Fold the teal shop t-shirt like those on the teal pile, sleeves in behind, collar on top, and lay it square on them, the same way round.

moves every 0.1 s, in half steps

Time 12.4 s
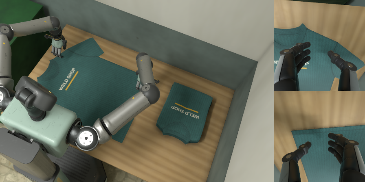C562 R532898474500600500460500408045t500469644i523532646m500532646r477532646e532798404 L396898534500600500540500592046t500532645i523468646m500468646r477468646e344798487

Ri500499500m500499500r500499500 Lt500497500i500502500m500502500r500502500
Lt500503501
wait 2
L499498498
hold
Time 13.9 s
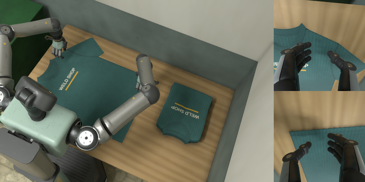C562 R532902474500600500460500408045t500468645i523531646m500531646r477531646e532799405 L396902534500600500540500592045t500532645i523469646m500469646r477469646e345800487

R497522497e502530509 L497522497
R497524497e502530507 L497524497
R495526496e497522510 L497524495e507526506
R497524497 L499524496e505528506
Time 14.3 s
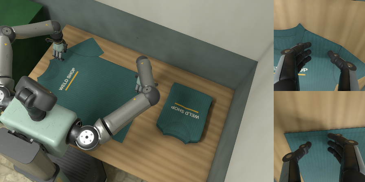C562 R532908474500600500460500408045t500468645i523531646m500531646r477531646e532805405 L396907534500600500540500592045t500532645i523469646m500469646r477469646e345803488

R497520497 L497522497
R497518497 L497518497
R497516497 L497516497
R499508498 L499510498
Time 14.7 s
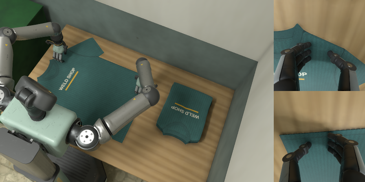C562 R531911474500600500460500408045t500468645i523531646m500531646r477531646e532807406 L395911533500600500540500592045t500532645i523469646m500469646r477469646e345806489

R499506498
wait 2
L501502498
R498504499t500501500i500499501m500499501r500499501 L501504498t500498500i500501500m500501500r500501500
Rt500503499i500499500m500499500r500499500 Lt500496499
Rt500509498i500496499m500496499r500496499 Lt500491498i500504500m500504500r500504500
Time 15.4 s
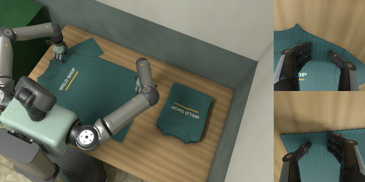C562 R531911474500600500460500408044t500469645i523530647m500530647r477530646e532807406 L395912533500600500540500592044t500531645i523470646m500470646r477470646e345807489

Rt500515497i500493499m500493499r500493499 Lt500486496i500507499m500507499r500507499
Rt500516496i500491499m500491499r500491499 Lt500484495i500509498m500509498r500509498
Rt500516495i500490498m500490498r500490498 Lt500486496i500509498m500509498r500509498
Rt500510497i500492499m500492499r500492499 Lt500492498i500507499m500507499r500507499
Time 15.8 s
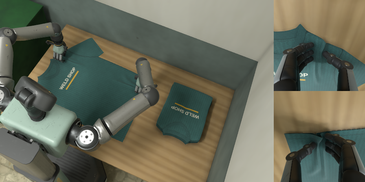C562 R531911474500600500460500408020t500484641i523522645m500522645r477522645e532807406 L395912533500600500540500592021t500516641i523478645m500478645r477478645e345807489

Rt500503500i500496500 Lt500497500i500504500m500504500
Rt500499502m500498501r500498501 Lt500500502i500502501m500502501r500503501
Rt500496503i500500501m500500501r500500501 Lt500502502r500501501
Rt500491504i500502502m500502502r500503502 Lt500501502i500502501m500502501r500502501
